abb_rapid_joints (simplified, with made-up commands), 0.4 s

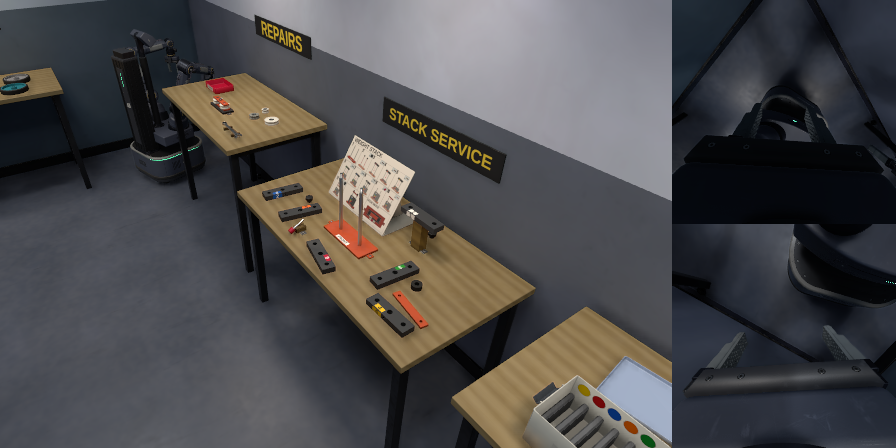R joints -14 11 2 108 -20 80 4, 346 -194 559, -18 -6 -98, -34 94 1, 110. L joints -15 -3 2 92 -19 97 44, 341 239 703, 0 0 -100, 47 -88 0, 62. Torso joints 23. Base. Camera -1716 -3317 1897, 62 53 -58, 65 -76 0
T_ROB_R: MoveAbsJ [-14.1,10.6,1.6,107.6,-19.9,79.6,4.1], v10, fine, tool0;
T_ROB_R: g_MoveTo 110.0;
T_ROB_L: MoveAbsJ [-14.5,-3.2,2.2,91.9,-19.0,96.9,43.6], v10, fine, tool0;
T_ROB_L: g_MoveTo 61.8;
Set_torso [22.7];
Set_base [0.0,0.0,0.0];

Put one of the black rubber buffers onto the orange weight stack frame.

T_ROB_R: MoveAbsJ [-6.1,16.7,-3.1,113.7,-28.4,70.7,-11.2], v300, fine, tool0;
Set_base [-0.1,-0.1,0.0];
